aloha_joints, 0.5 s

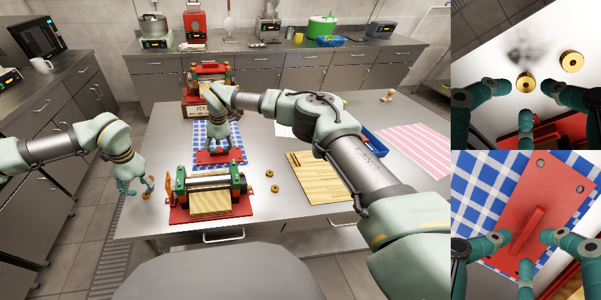R joints 89 9 -99 62 -120 92 27, 629 -45 65, 12 0 -99, -99 0 -12, 36, tips 0 -27 147, 22 13 147, -22 13 147. L joints 84 46 -93 106 -127 101 31, 478 230 54, -2 0 -100, 100 3 -2, 37, tips 0 27 146, 23 -13 147, -23 -13 146. Torso joints 382. Base. Head -7 45. Camera 109 -8 570, 70 -9 -71, -12 -99 0
[1.468, 0.795, -1.629, 1.851, -2.214, 1.767, 0.543, 0.26, 0.000, 0.027, 0.146, 0.023, -0.013, 0.147, -0.023, -0.013, 0.146, 1.551, 0.164, -1.732, 1.089, -2.090, 1.603, 0.463, 0.25, 0.000, -0.027, 0.147, 0.022, 0.013, 0.147, -0.022, 0.013, 0.147, 0.382, 0.000, 0.000, 0.000, -0.121, 0.778]

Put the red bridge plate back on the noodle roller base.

[1.453, 0.795, -1.629, 1.857, -2.228, 1.751, 0.557, 0.27, 0.000, 0.027, 0.146, 0.023, -0.014, 0.146, -0.023, -0.013, 0.146, 1.551, 0.168, -1.732, 1.096, -2.091, 1.602, 0.466, 0.25, 0.000, -0.027, 0.147, 0.022, 0.013, 0.147, -0.022, 0.013, 0.147, 0.382, 0.000, 0.000, 0.000, -0.120, 0.779]
